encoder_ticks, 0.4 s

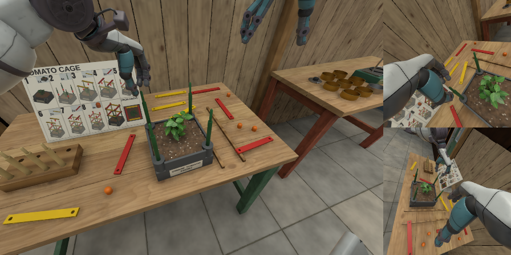R joints 117 93 -45 111 118 -88 -18, 523 -482 394, 0 -1 -100, 71 71 0, 119, tips 21 -14 152, 30 130 154, 6 130 154. L joints 124 24 -69 108 70 -79 41, 699 -135 271, 0 -4 -100, -74 67 -3, 36, tips 21 -30 153, 34 -86 155, 9 -86 155. Torso joints 280. Base. Head -32 43. Camera 247 -44 494, 62 -39 -68, -53 -85 0
3380,3103,1530,3316,3388,1049,1838,119,21,-14,152,30,130,154,6,130,154,3455,2325,1258,3278,2844,1153,2515,36,21,-30,153,34,-86,155,9,-86,155,280,0,0,2048,1681,2539

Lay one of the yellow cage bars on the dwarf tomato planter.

3380,3104,1530,3316,3388,1049,1838,119,21,-13,152,30,130,154,6,130,155,3459,2323,1262,3275,2848,1148,2515,38,21,-28,154,34,-89,156,9,-84,154,280,0,0,2048,1682,2539
